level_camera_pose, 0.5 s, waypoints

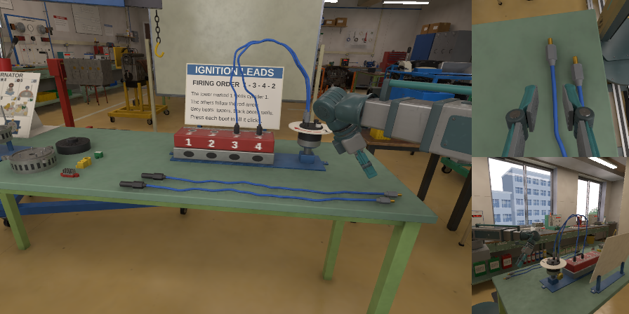R 392 305 677, 61 80 -3, -14 7 -99, 28. Base. Camera 389, 1 38 92, 100 -3 0
R598576419561580497486507401028 B500500500

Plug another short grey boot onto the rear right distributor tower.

R614584418564577494492500400028
